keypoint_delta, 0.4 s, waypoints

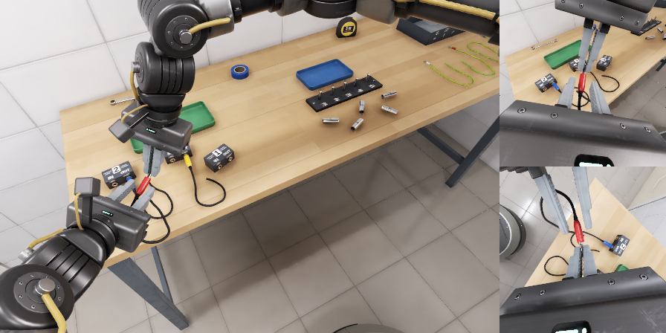R -211 438 359, -34 92 -16, -92 -29 27, 5. L -226 442 309, 13 43 89, 92 29 -27, 28. Camera 590, -4 78 63, 100 5 0

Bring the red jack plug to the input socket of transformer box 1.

R500500500496498500504501498 L503506517498504499498504499
